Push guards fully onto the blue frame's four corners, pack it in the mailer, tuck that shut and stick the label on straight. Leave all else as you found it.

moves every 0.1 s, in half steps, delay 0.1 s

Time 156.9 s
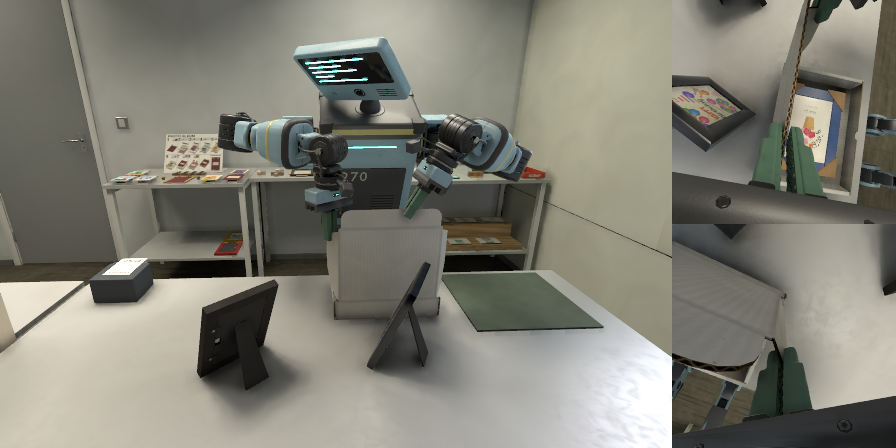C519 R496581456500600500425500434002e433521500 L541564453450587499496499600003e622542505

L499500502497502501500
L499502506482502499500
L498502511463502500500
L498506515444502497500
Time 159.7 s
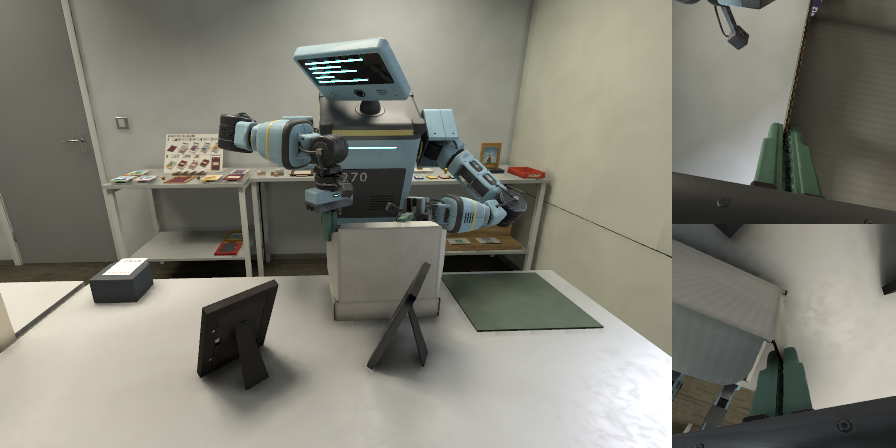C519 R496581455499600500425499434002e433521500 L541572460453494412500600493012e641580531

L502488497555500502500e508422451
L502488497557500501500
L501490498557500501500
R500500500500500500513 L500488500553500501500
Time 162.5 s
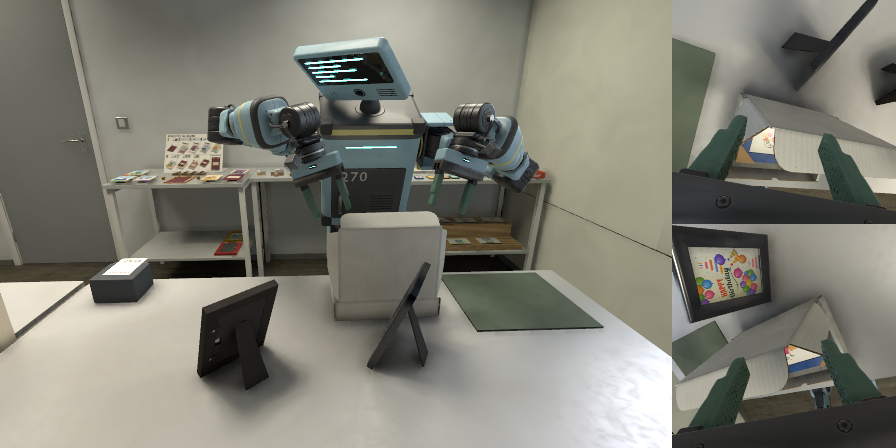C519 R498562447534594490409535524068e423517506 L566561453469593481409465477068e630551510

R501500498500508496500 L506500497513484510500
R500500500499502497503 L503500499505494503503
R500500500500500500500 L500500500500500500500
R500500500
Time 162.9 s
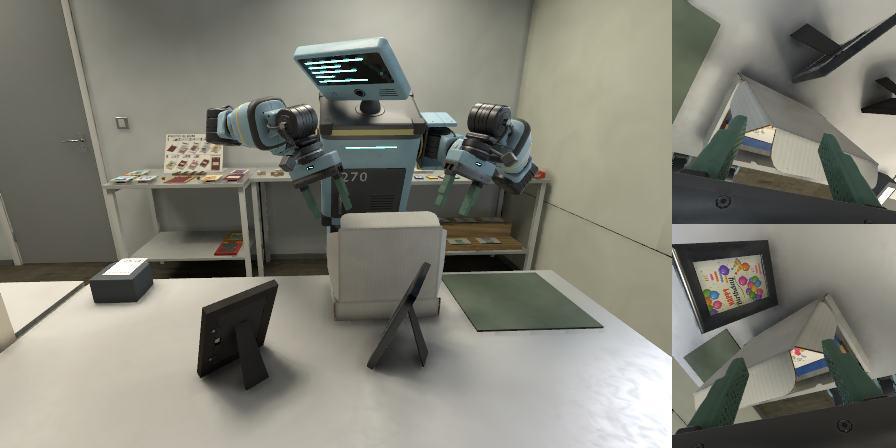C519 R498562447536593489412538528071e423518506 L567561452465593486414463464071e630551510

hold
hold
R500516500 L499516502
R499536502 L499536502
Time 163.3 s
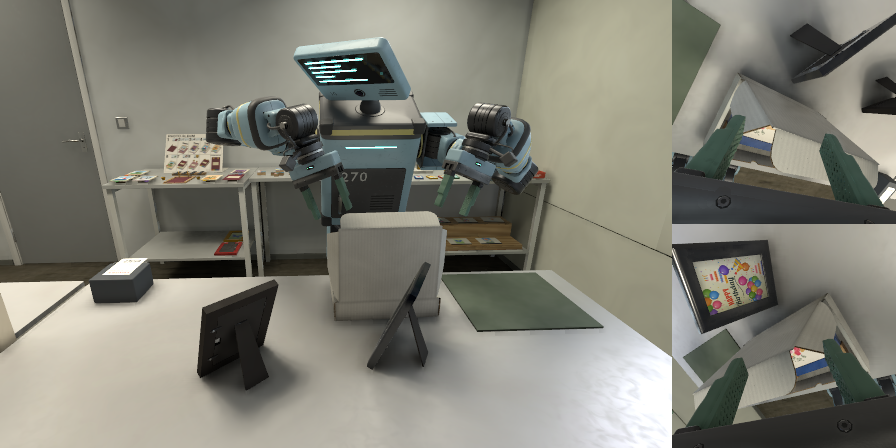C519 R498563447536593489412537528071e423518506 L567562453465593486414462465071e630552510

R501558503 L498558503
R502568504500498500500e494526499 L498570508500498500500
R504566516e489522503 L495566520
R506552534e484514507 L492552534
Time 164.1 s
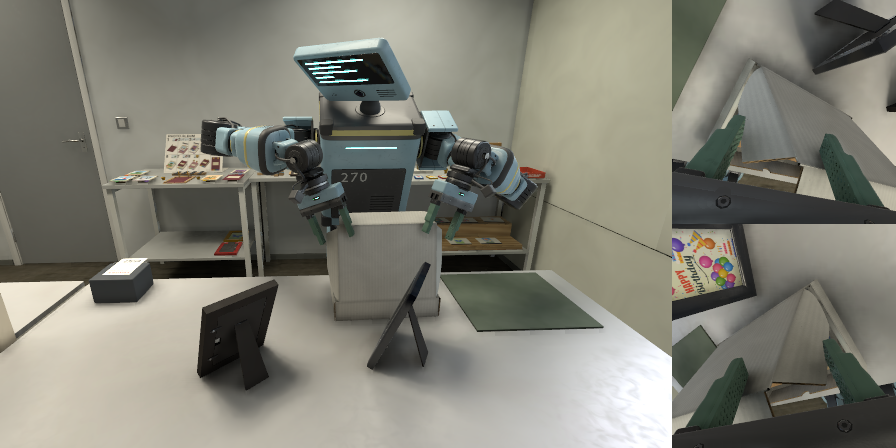C519 R501583461536593489411537528071e417525508 L563583467466593485415463464071e636566518

R524534553 L470536552502502501500
R526540550 L468540546
R526540543 L470540543
R522542538e509512492 L473542538
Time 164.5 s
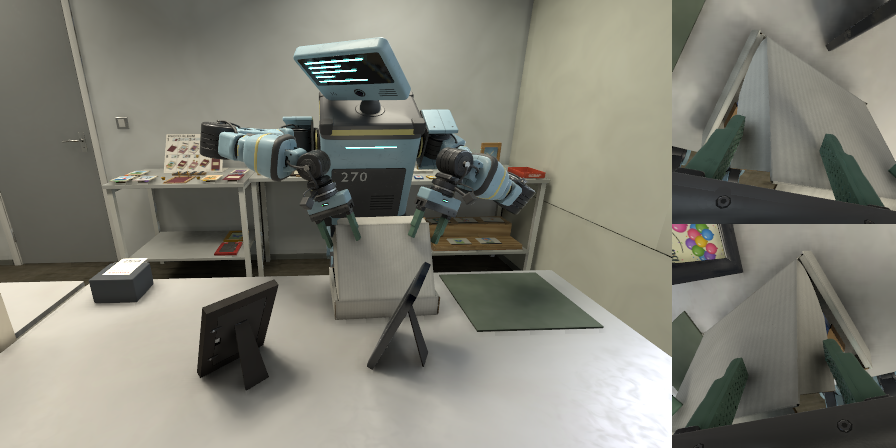C519 R507592472535593489411537527072e417527507 L557591477466593485414463464071e636571522

R516542532e506510494 L479544532
R511544529 L484546528
R504544525 L493546524
R499544522 L499546522
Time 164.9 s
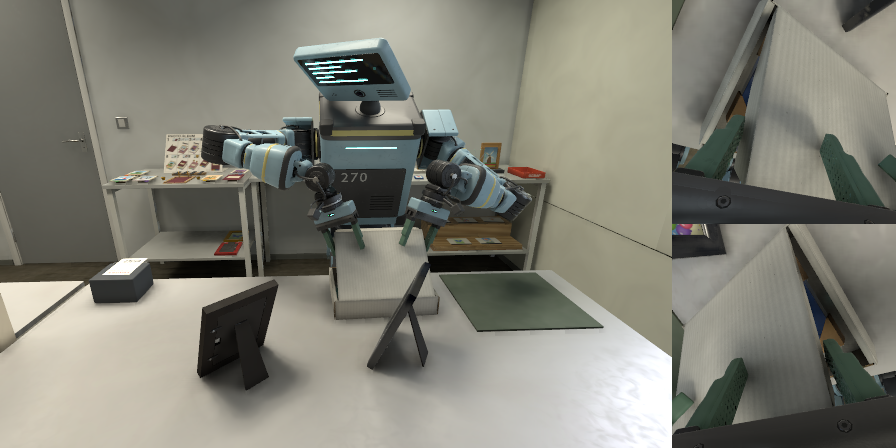C519 R509601478535593489411537527072e418531506 L554600483466593485414463464071e637577525

R493542517 L504544516
R486540513 L511542513
R482536508500500500497 L517536510
R479532504 L521532508
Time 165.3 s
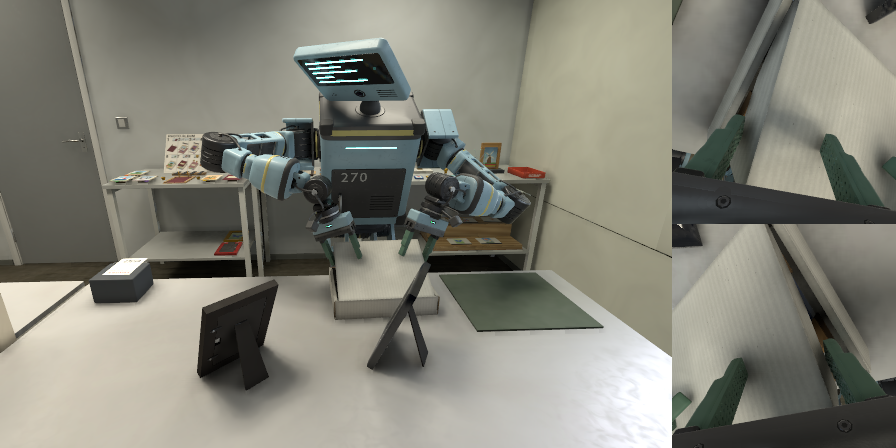C519 R506610481536593489411538527070e416536508 L556609486466593485414463464071e640581531

R480526502e488506509 L519524504
R487516502e495500504 L513516501
R493510500 L507508500
hold
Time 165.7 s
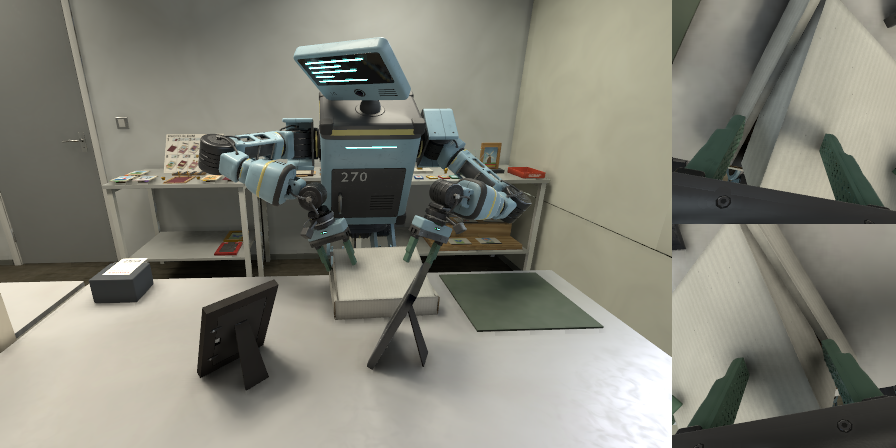C519 R504613482536593489411538527069e414537509 L559613487466593486414463464071e642581534

hold
hold
L500488500
L500472500
L497454501500502500500
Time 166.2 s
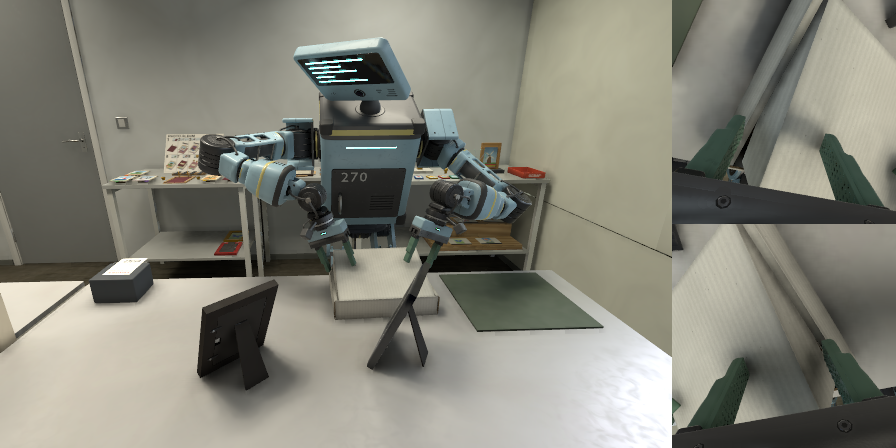C519 R503614482536593489411538527069e414537509 L559611487466593485414463464071e642580533

L495446501499508497500
L485452505499520495500
L472464512496536491500
L460480516493554484500e462476450
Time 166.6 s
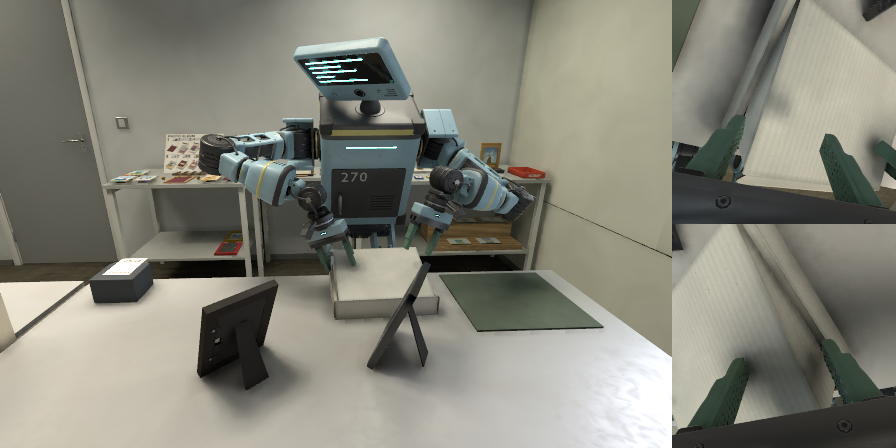C519 R503614482536593489411538527069e414537509 L556601488467594488410465474071e639576526

L451492520491568479500e449474445
L447496524492576477500
L445498523492578477500
L446500522491578476500e432466446
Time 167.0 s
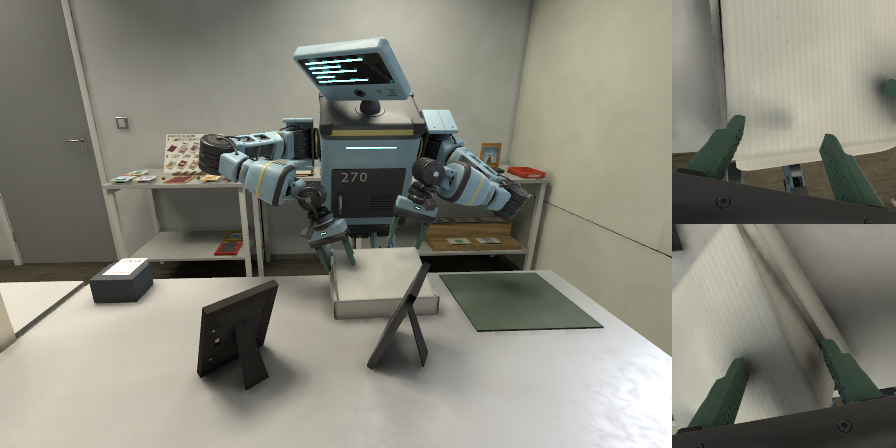C519 R503614481536593489411537527069e414537509 L546599493478597497406479525071e626571515

L446498522491578476500e433446447
L449498521491576479500e433440452
L450500519491574479500e434438459
L459508515494560483500e440460472
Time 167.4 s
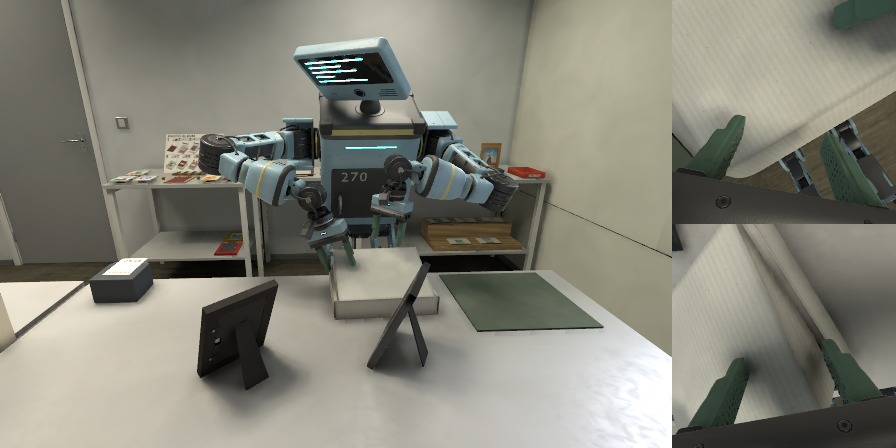C519 R503614481536593489411538527069e414537509 L534599497494600499433497575071e611559504

L469514510495544488500e453482485
L483528506497526494500
R500498500 L492532502498512496500
R500486500 L499530502500504500500
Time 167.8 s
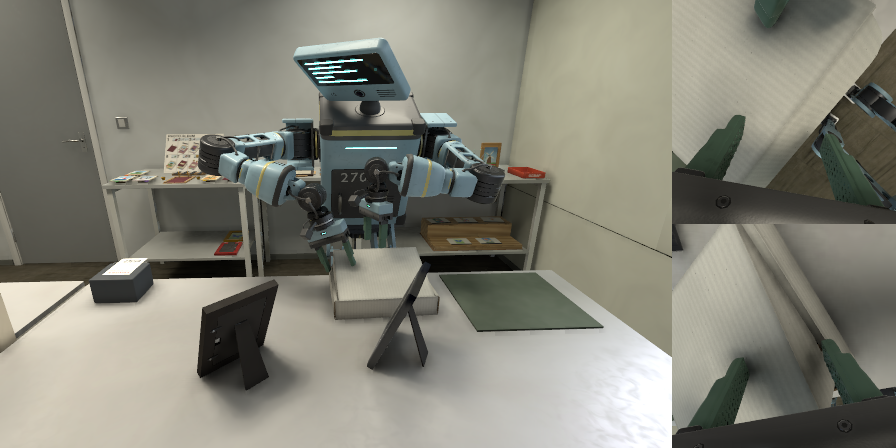C519 R503614481536593489411538527069e414537509 L528603499502600496458504590071e604558502

R500472500 L500522500
R501456498502498501500
R502448489502496504506 L500504500
R505464468505488512500
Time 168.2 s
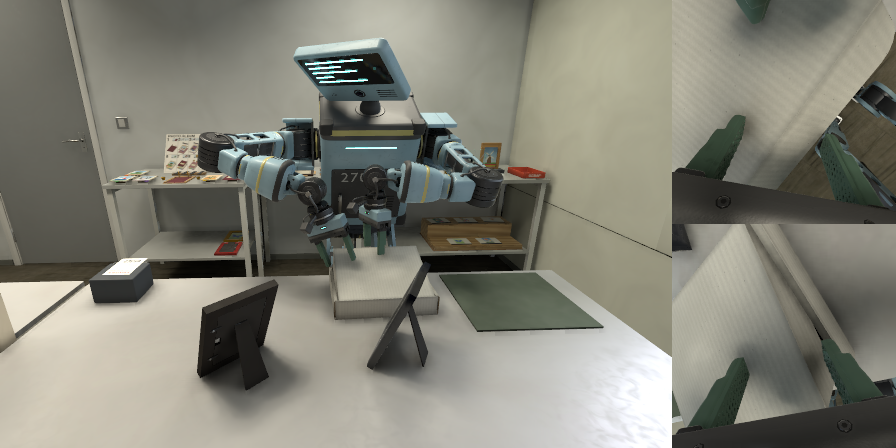C519 R503606481535593490411537527069e414533509 L528606499502600496458504591071e605559503

R509486449510480519513e556474463
R512508431513472526500
R513524417514466531506
R515532418515466530500
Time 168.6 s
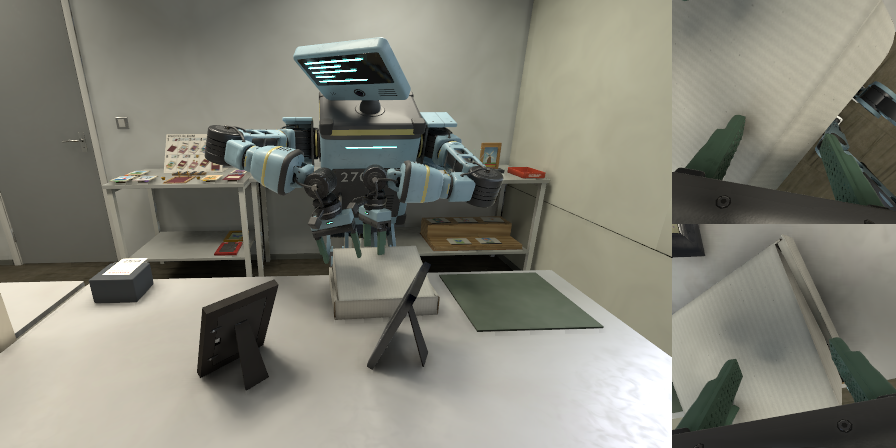C519 R505604469520598502403520513088e431531500 L528606500502600496458504591071e605559503

R520530421513472526500
R526532427509478521500
R538536434505484515500
R546538441502490508500
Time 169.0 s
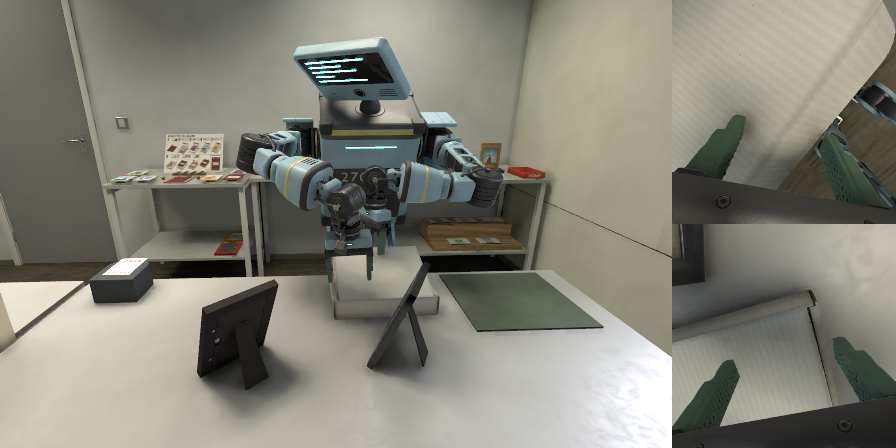C519 R510611453501599514400502494089e456538493 L528606499502600496458504591071e605559503

R542532455
R531524470
R514512483
hold
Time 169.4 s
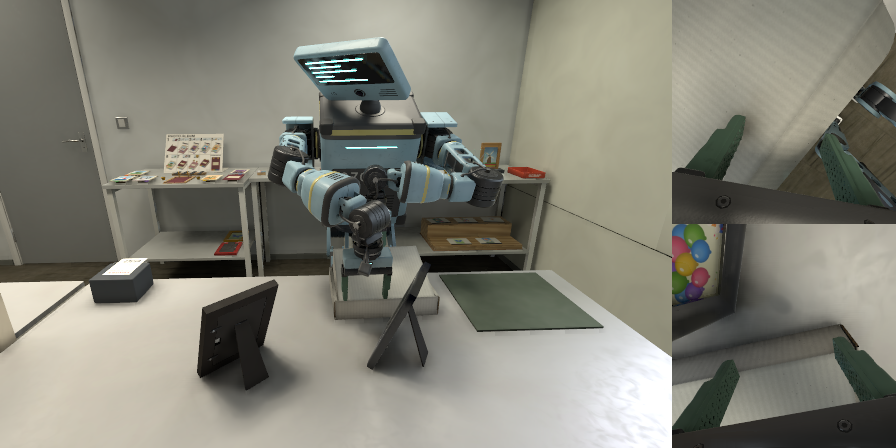C519 R518617444498599515400500491089e470544492 L528606499502600496458504591071e605559503

hold
hold
hold
hold
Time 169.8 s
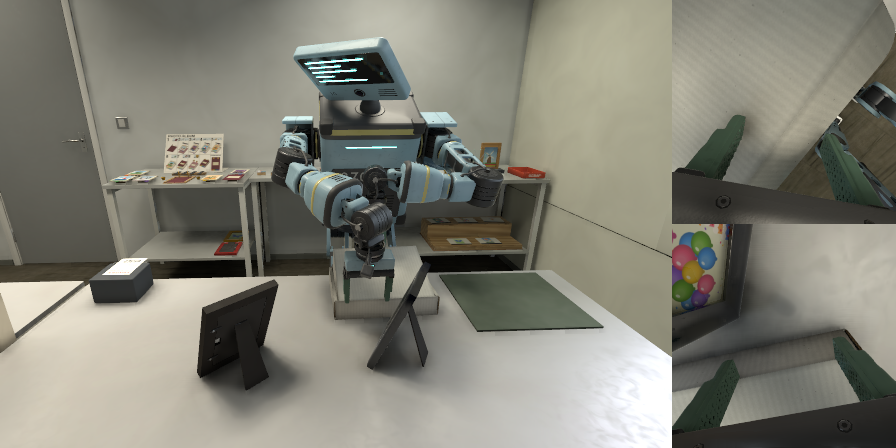C519 R518617444498599514400500492089e470544492 L528606499502600496458504591071e605559503

hold
R499500497
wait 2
R501504503
R499518509e496500500
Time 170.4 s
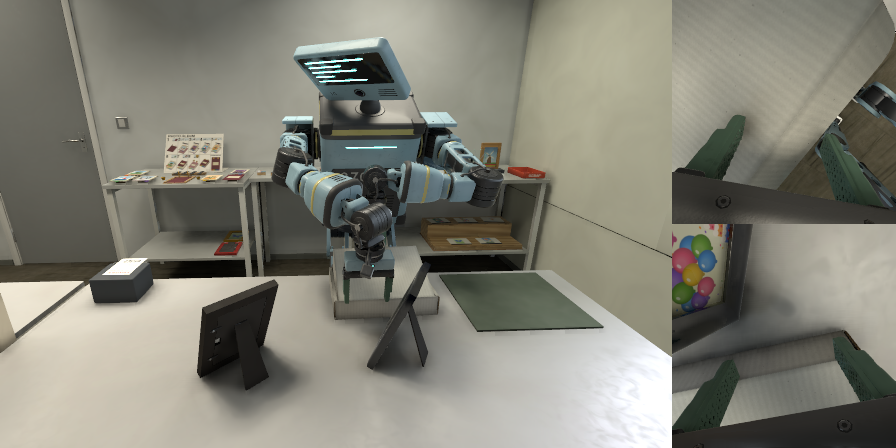C519 R518617444499599514400500492089e470544492 L528606499502600496458504591071e605559503

R497532512
R497538510 L498500499498500499500
R498538508 L498500496
R499532506 L499506490497500498500
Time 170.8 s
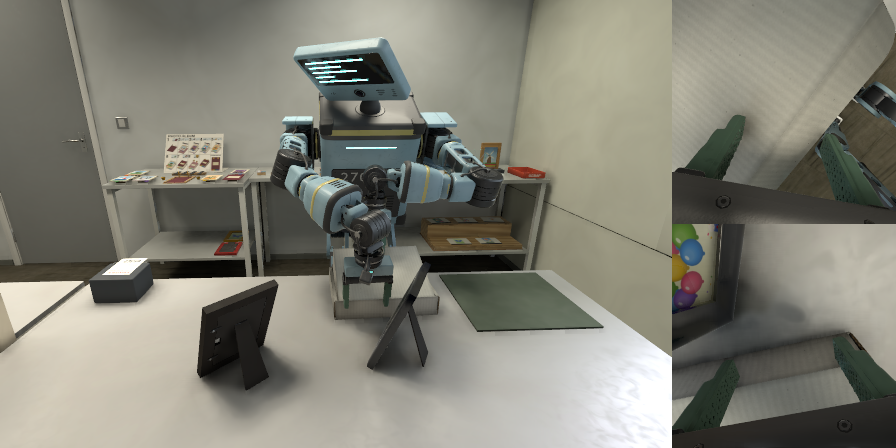C519 R518624446498599514400500492089e469547493 L528606499502600495458505591071e604559503

R501520503 L500510484493500496500
R500510500 L501512482490500497500
R500504500 L502514480492500498500
L503514479495500497500
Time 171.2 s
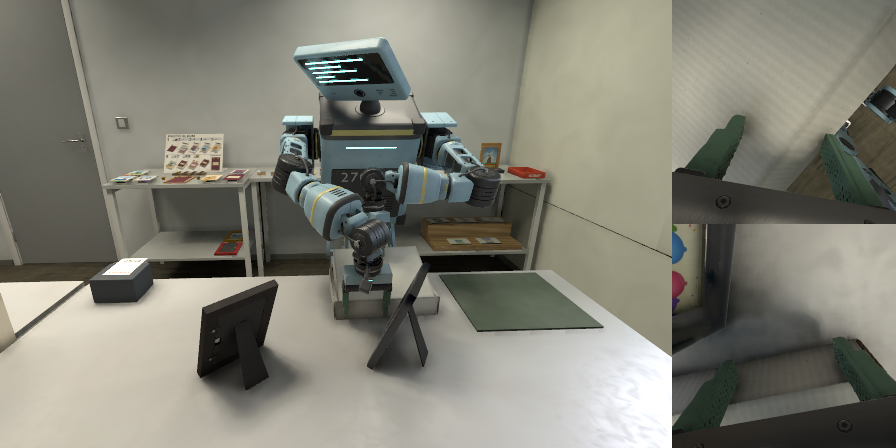C519 R518628446498599514400500492089e470549493 L528608496504599490459511590071e603559503

L502512480495498497500
L500508479498498499500
L501508478
L502508476501500503500
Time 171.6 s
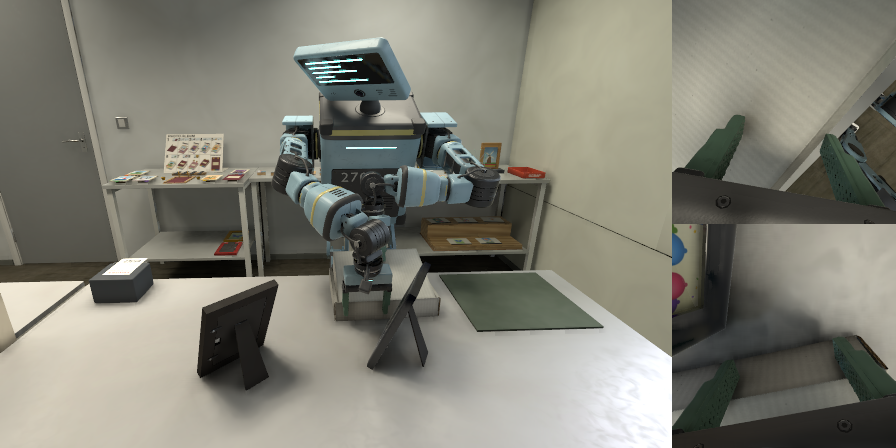C519 R518627446498599513400500492089e470548493 L528610493506599489459512590072e603559503

L503508479
L502512485496498500500
L502518492489498496500
L500520496485498494500
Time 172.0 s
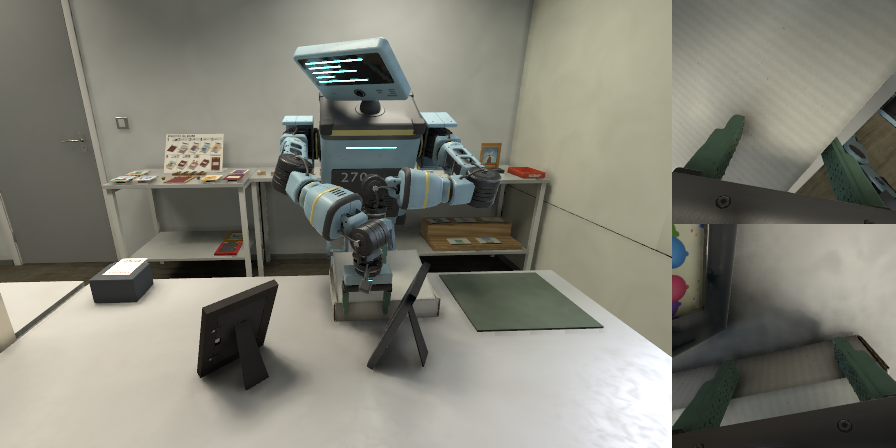C519 R518627446499599513400500492089e470548493 L528612490505599489459513590072e603560503

L499520497485498494500
L500518496485498494500
L500514496489498496500
L500508496492498498500
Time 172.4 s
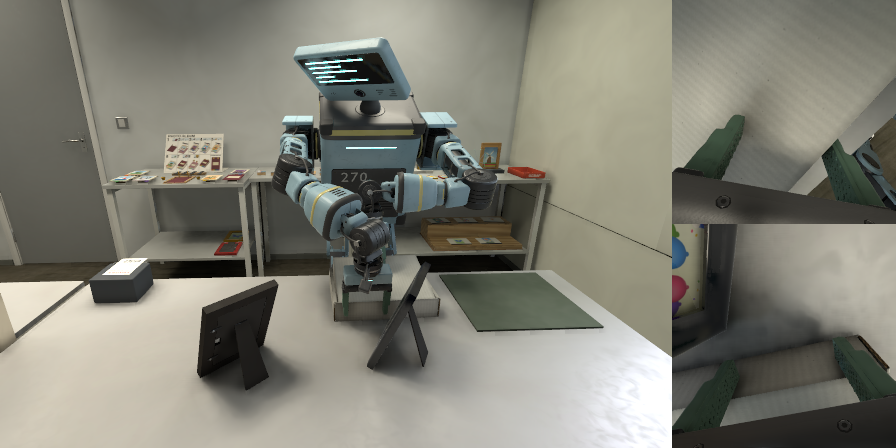C519 R518627446499599513400500492089e470548493 L528616491510597480460523589072e601561503

hold
hold
L502500497498498499532
L501500498
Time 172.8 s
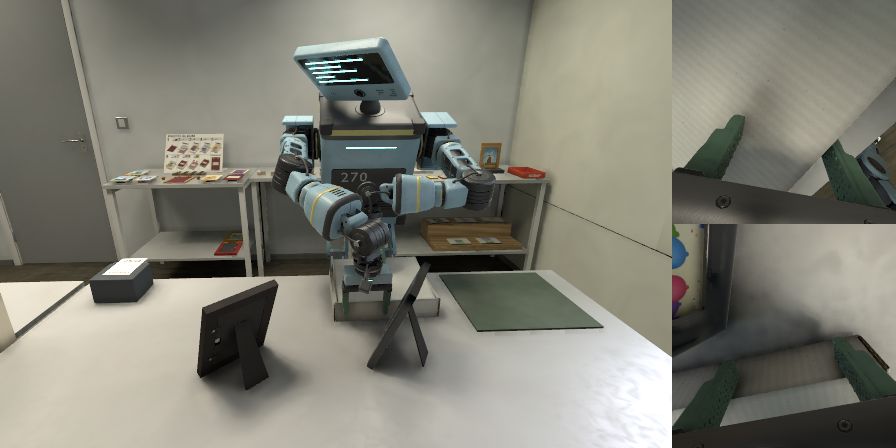C519 R518627446499599513400500492089e470548493 L528617491510597478460524588074e600561503

L500504500501498503500
L499508502509500505500
L499510502517500507500
L499510502520500509500
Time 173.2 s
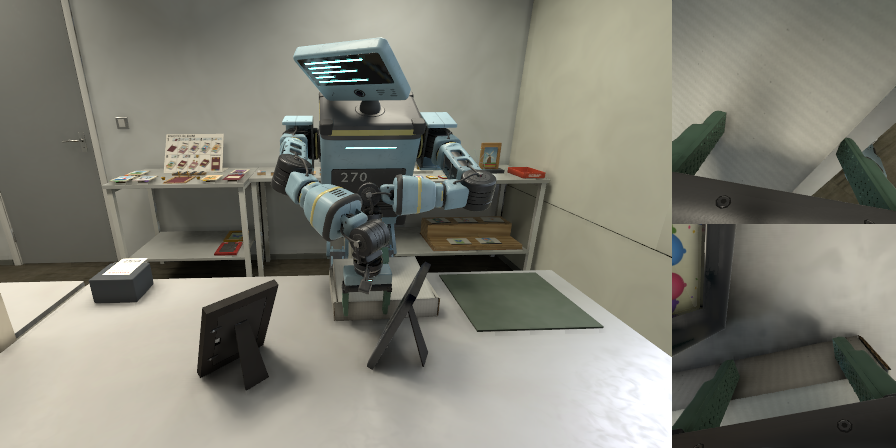C519 R518628446498599514400500492089e470548493 L528618491508598482459519589104e602563503

L501510503522500510500
L501510503522500510500
L502508501523500511500
L502508501523500511500
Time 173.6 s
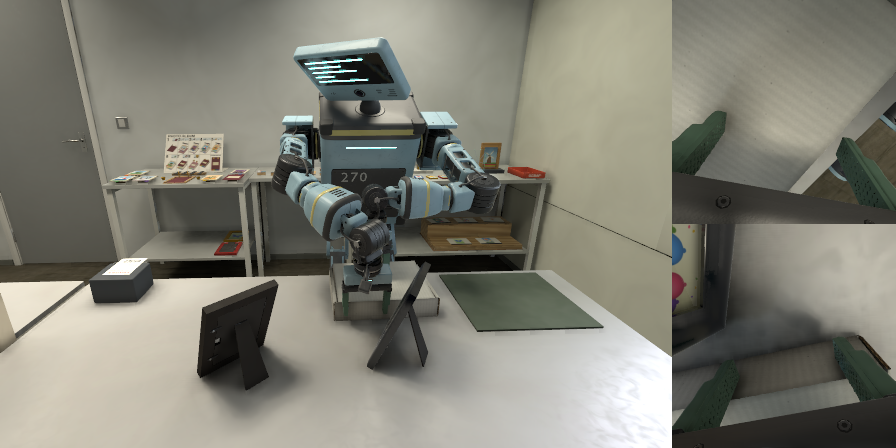C519 R518628446499599514400500492089e470549493 L528619491501600498458502591104e605565505

L503508499518500508500
L501506498513500505500
L501504498508498502500
hold
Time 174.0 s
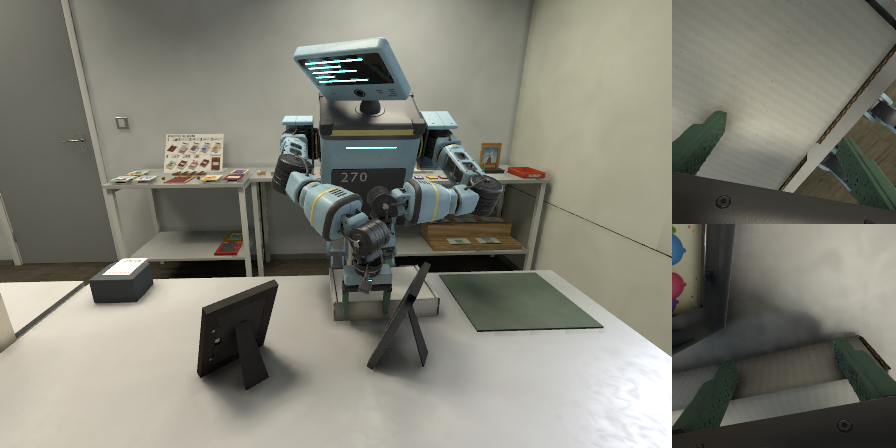C519 R518628446499599514400500492089e470549493 L528619491495599510459489590103e606566506

hold
L502506501
L502508501
hold
L502510501
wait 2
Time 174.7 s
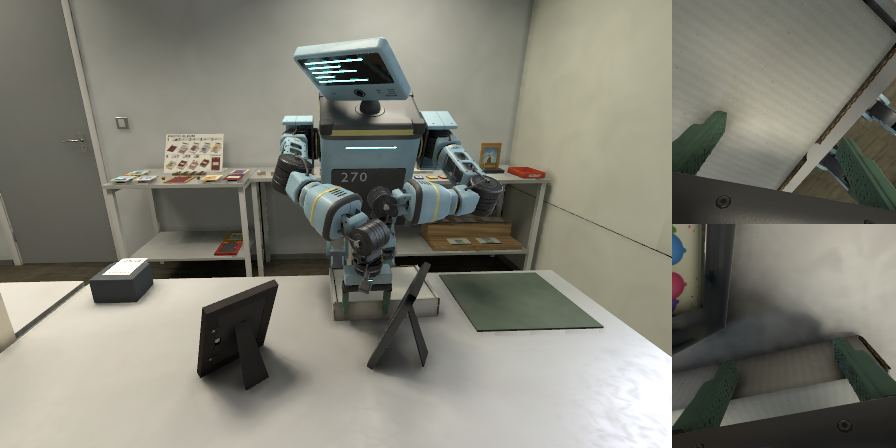C519 R518627446499599514400500492089e470548493 L528619491495599509458489590103e606566506

R500496496500498500505 L502492501e502490497
R502488489500498500506 L502474504504500500497
R501460487 L504454509502502501500
R498436492500500500497 L509444508500506500474
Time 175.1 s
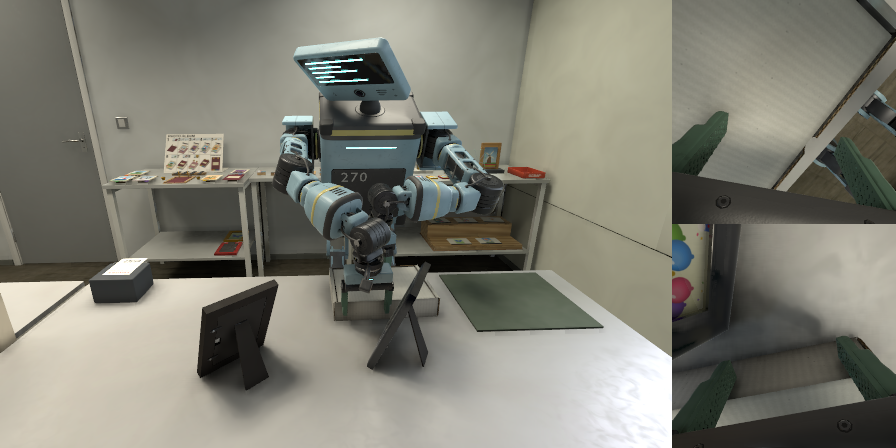C519 R518624445498599514400500491095e470547493 L529614492495599510459488590100e607563505

R490424501499498502500e475448495 L532444477497516498500
R475426511496494502492e454438496 L556450443490528497460
R453438528493486505500 L568454422488534497469
R434450545492480507490 L571456417489534496468
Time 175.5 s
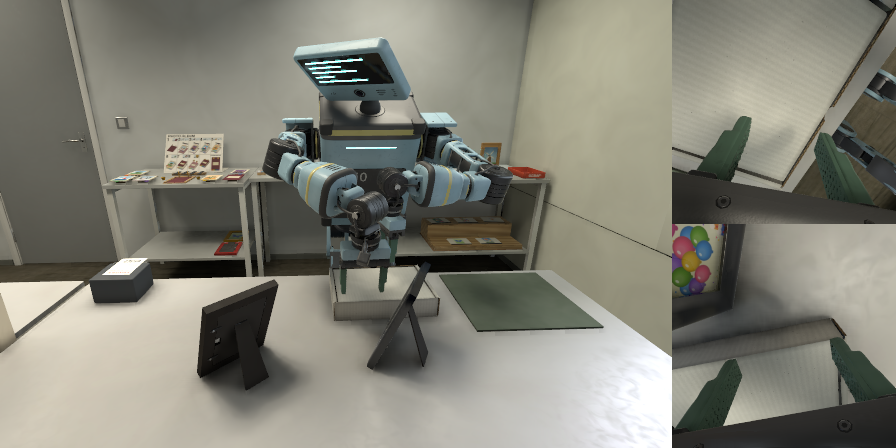C519 R513608447496599510401497486084e460534492 L539603482498600505475494597046e614555504

R418460559489476507500 L560462428490530497500
R407464564486474508489 L544472447492522498500
R403466568485472510500e392452539 L524486470495512497500
R403464568485472510492e398452547 L509496489498504499500
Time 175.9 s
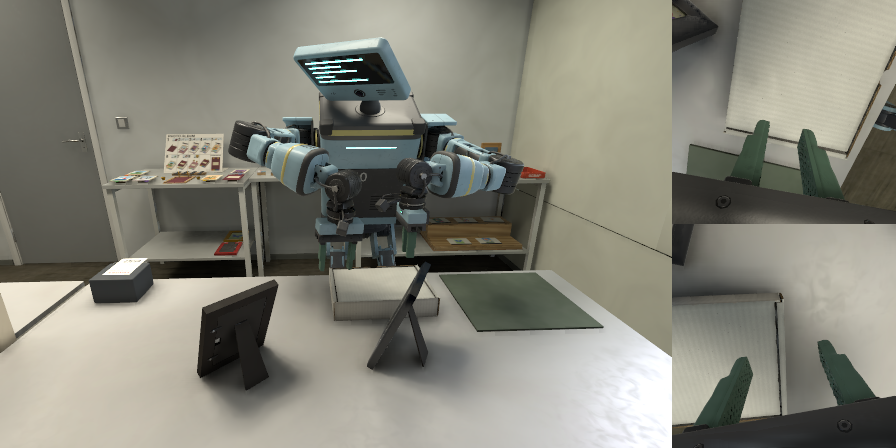C519 R494600461489599498406489468062e436523498 L549597470500600500492500600028e619550504

R405468565488472509500e399464555
R402472561488472509496e403474564
R397478554485474510500e402484573
R391490548487474511500e399502582
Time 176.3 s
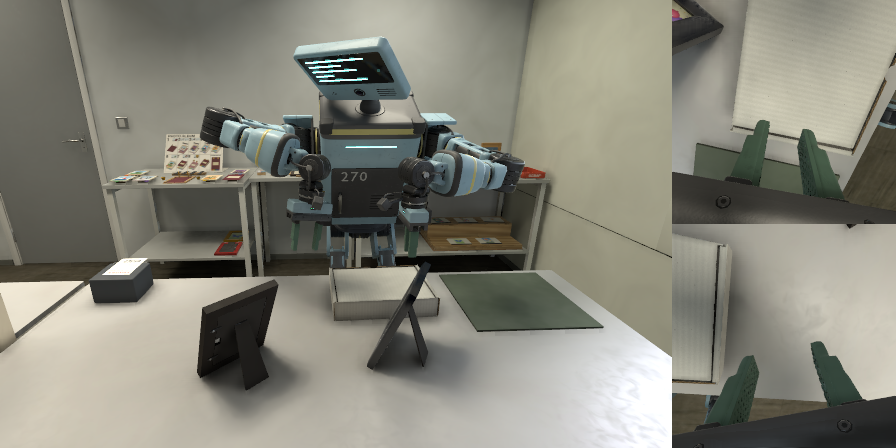C519 R473594474484597484415478451050e414517512 L549597470500600500492500600028e619550504

R387496539488474509500e402514593
R384504532488474509500e408528604
R387506527486474508500e407552620
R385508526486476508500e417566635
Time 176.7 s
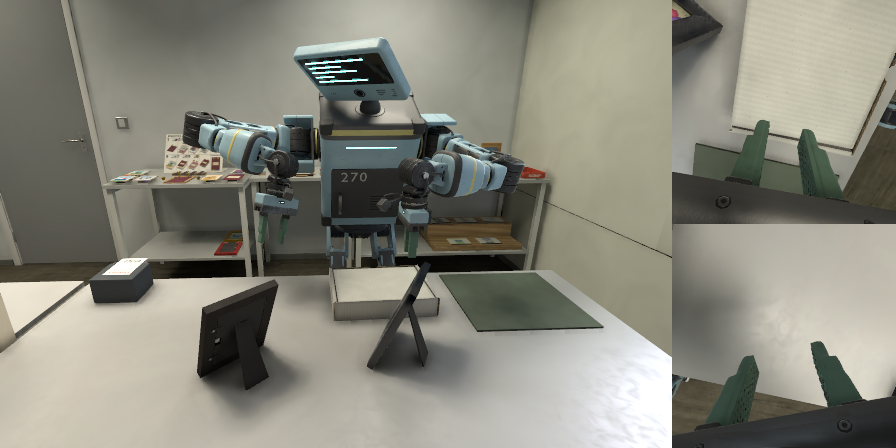C519 R448593481482594471428467438050e393524535 L549597470500600500492500600028e619550504

R384508528486476508500
R384506528486476508500
R384504528485476510500
R384506528485474510500
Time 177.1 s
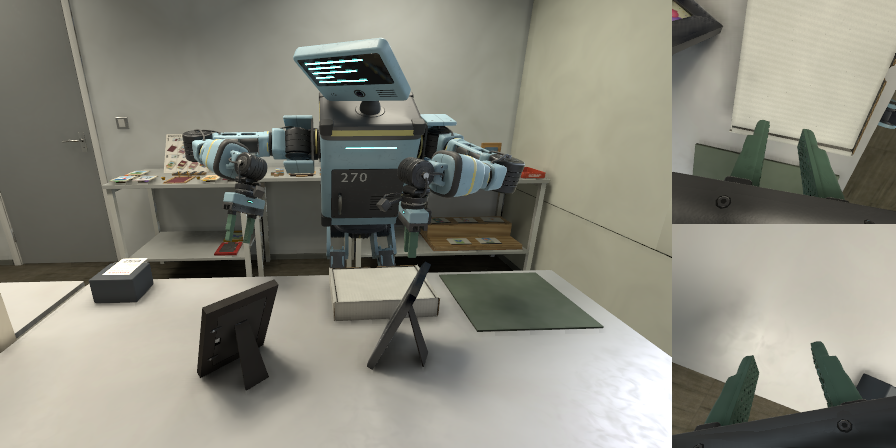C519 R422595487483589458443456431050e382540569 L549597470500600500492500600028e619550504

R384506528486474508500
R384506528486476508500e525552632
R384506528485476510500e532544616
R384506528485474510500e534532596
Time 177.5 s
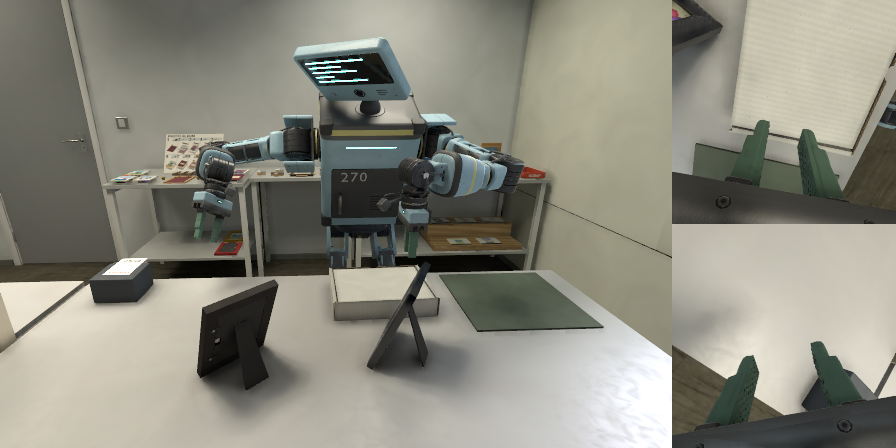C519 R397596494487583446459446427050e386552598 L549597470500600500492500600028e619550504

R384506528485474510500e531520574
R387504527485476510500e526514554
R384506528485476510500e520512537
R384506528485474510500e513510521
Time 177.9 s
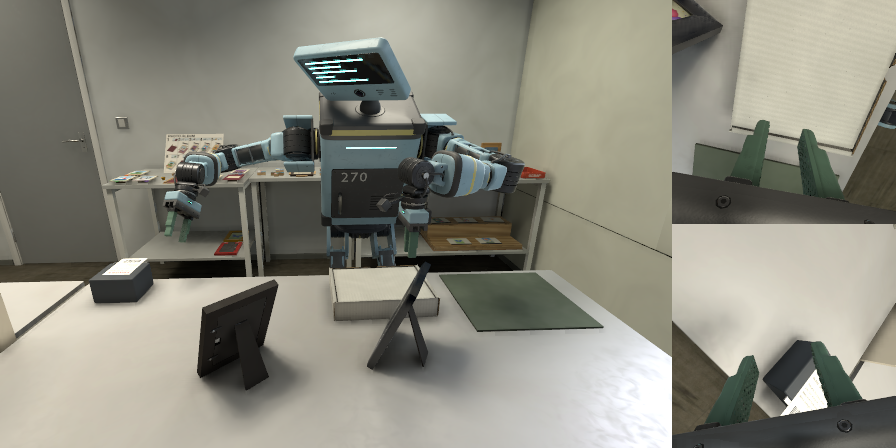C519 R372598500492576436477436427050e392555611 L549597470500600500492500600028e619550504

R383504530485474510500e507518504
R384504528485474510500e503530488
R389504528487474511500e496534470
R392504527487476511500
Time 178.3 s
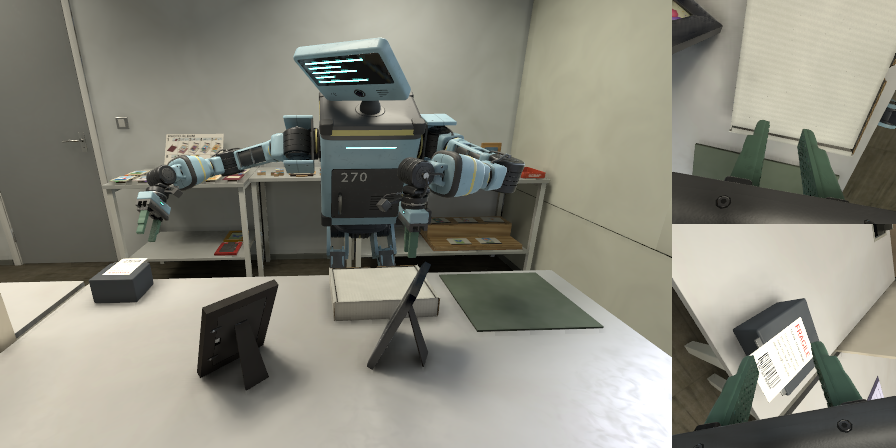C519 R347599507501569428495428431050e392561609 L549597470500600500492500600028e619550504

R407504525488480509500
R432504518492486507500
R462502510497492505500
R486500504
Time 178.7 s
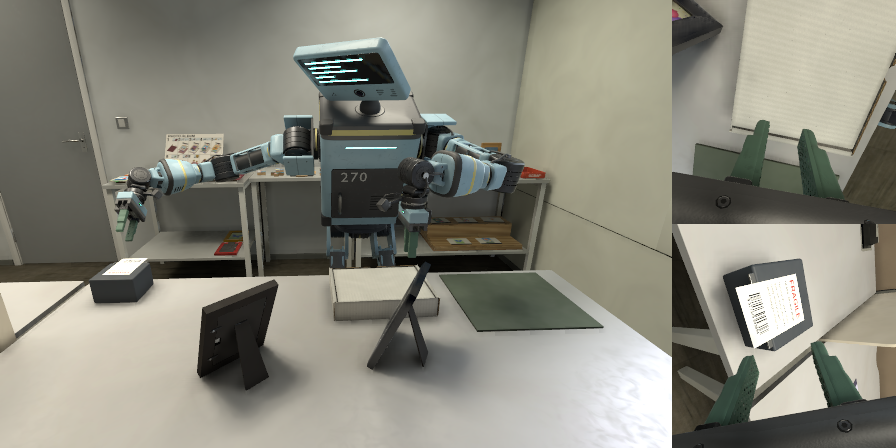C519 R332600511507564424505423436050e390563600 L549597470500600500492500600028e619550504

hold
R500500500500500500500
hold
hold
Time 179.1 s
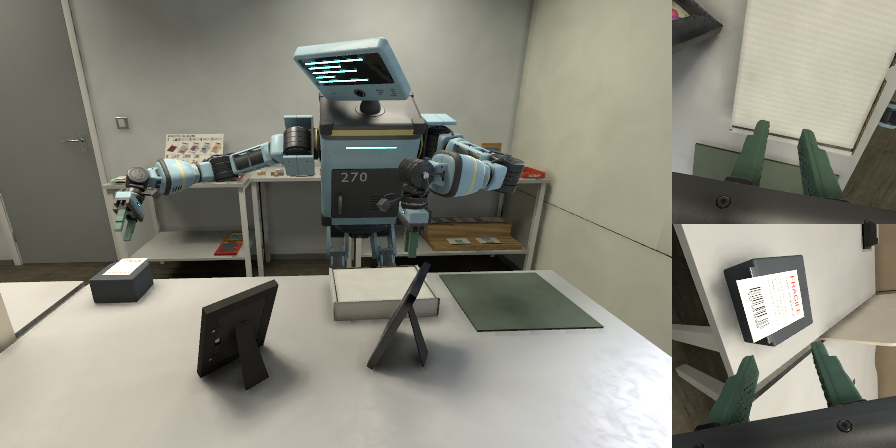C519 R332600511507564424506423436050e390563600 L549597470500600500492500600028e619550504

R505510499495504501500
R513520498489508503500
R522536499481514505500e533540542
R529546498473520507500e544550551
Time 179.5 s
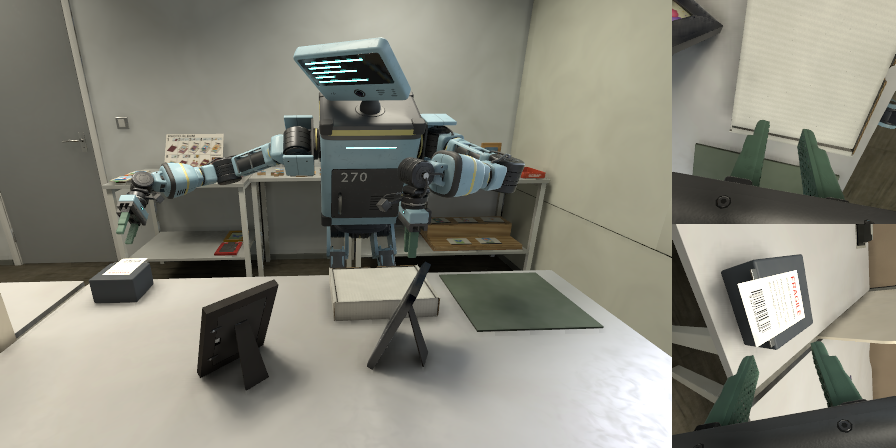C519 R335604510501558419504419442050e393568605 L549597470500600500492500600028e619550504

R532548497473520507500e547550546
R528540491475518507500e541546529
R519530479484512504500e526534508
R513518470492506502500
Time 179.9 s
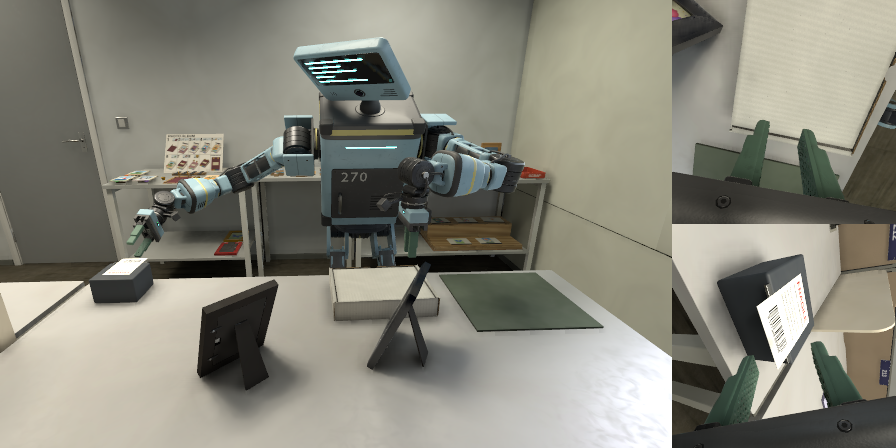C519 R340613508487543411502410457050e402578611 L549597470500600500492500600028e619550504

R505508471497502501500
R501504478
R501500487
R500500496
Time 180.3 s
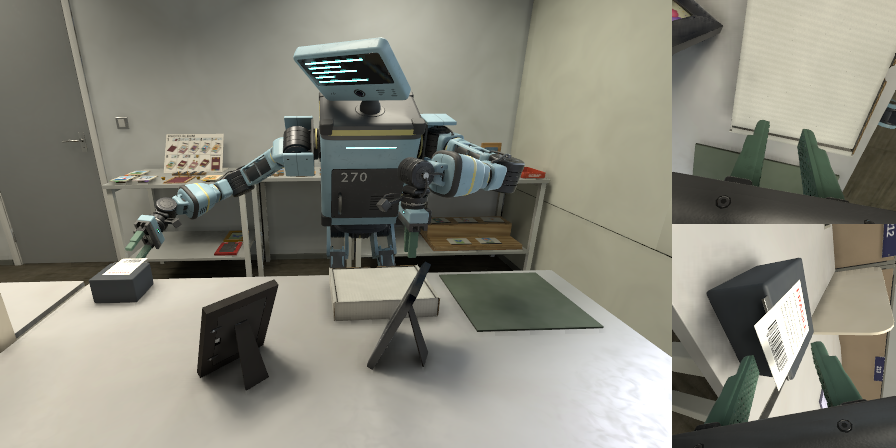C519 R341614503486541410502409458050e401578608 L549597470500600500492500600028e619550504

hold
R500500500500500500460
R500500500500500500460
R500500500500500500460
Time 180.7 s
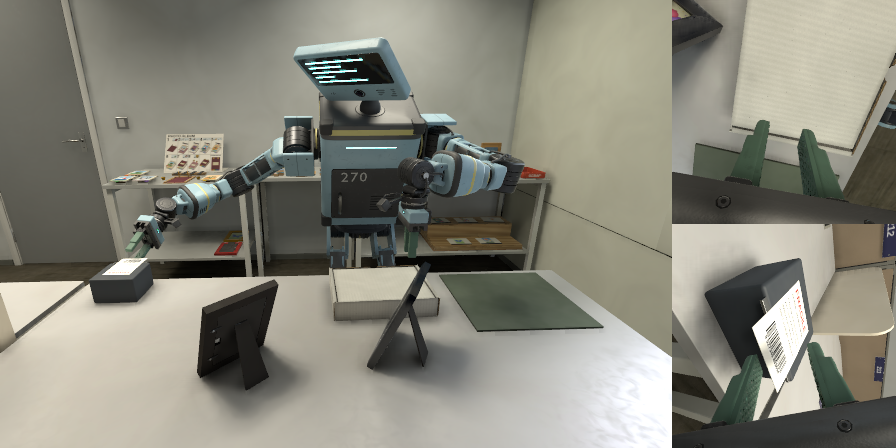C519 R341614503486542410502409458029e401578608 L549597470500600500492500600028e619550504

R500500500500500500471
hold
hold
hold
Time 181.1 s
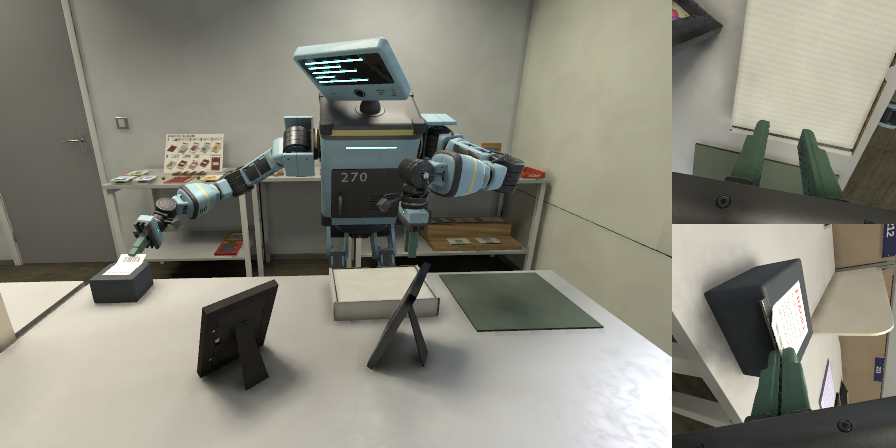C519 R341614503486541410502409458000e401578608 L549597470500600500492500600028e619550504

R500496500
R500490500
R501480498
R499470497
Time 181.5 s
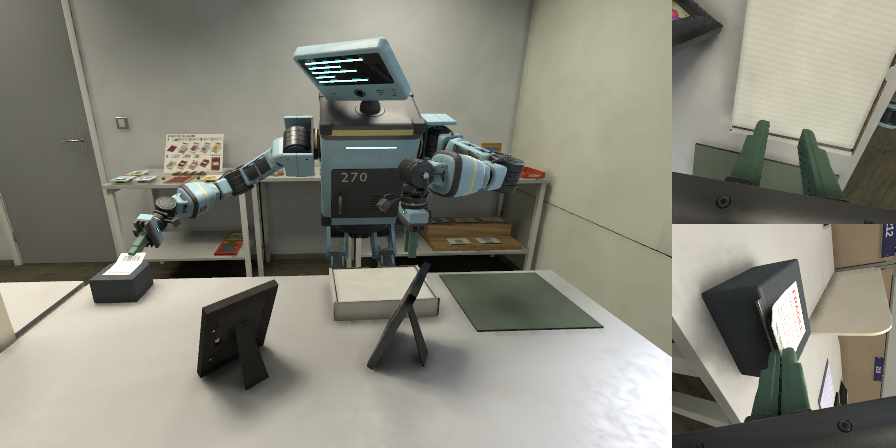C519 R341612503486542410502409458000e400577609 L549597470500600500492500600028e619550504

R500462496
R501458494
R501452494
R501448491
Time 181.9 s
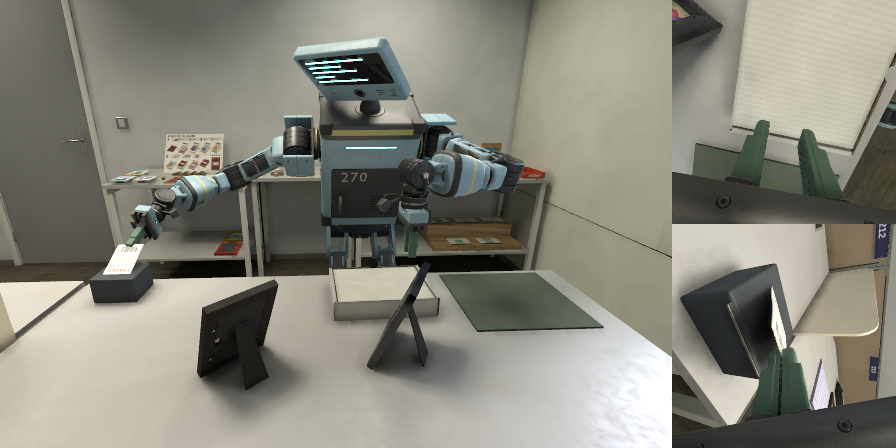C519 R341603502486542410502409458000e398571611 L549597470500600500492500600028e619550504

R501454491
R501468494
R501484498
R501494498
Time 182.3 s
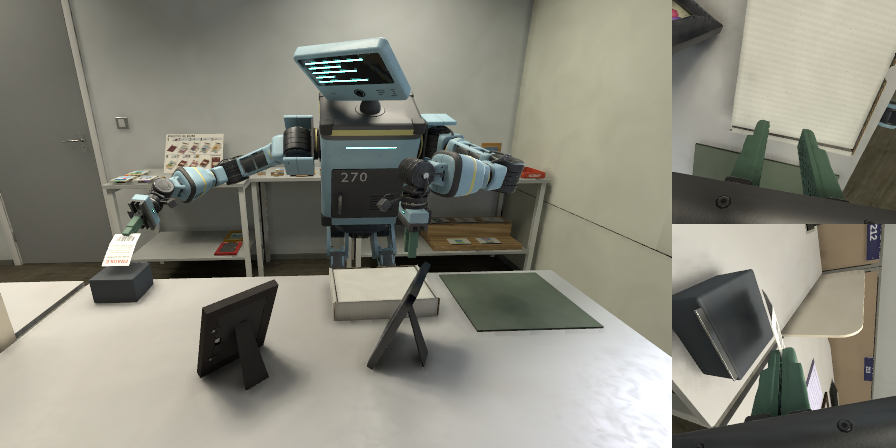C519 R341595501486541410502409458000e396567611 L549597470500600500492500600028e619550504

hold
hold
hold
hold
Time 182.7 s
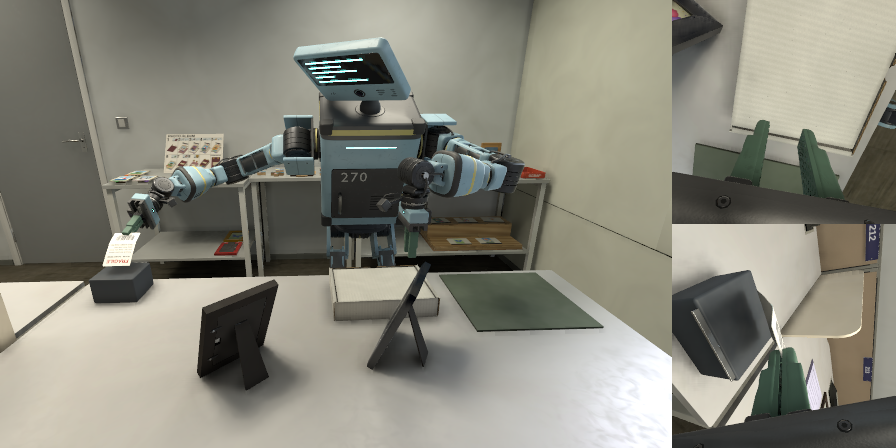C519 R341595500486541410502409458000e396567611 L549597470500600500492500600028e619550504

R499500502
hold
R499500502
hold
hold
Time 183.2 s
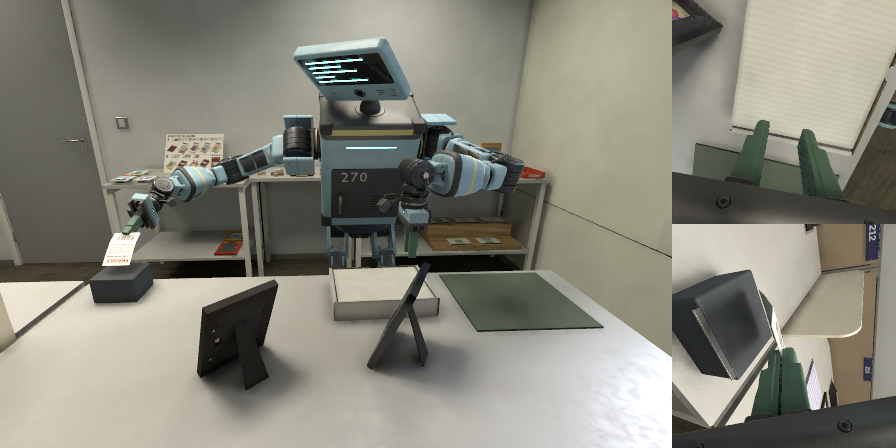C519 R341595501486541410502409458000e396567611 L549597470500600500492500600028e619550504

R526498487
R552496475
R567494467
R572494463501500498500
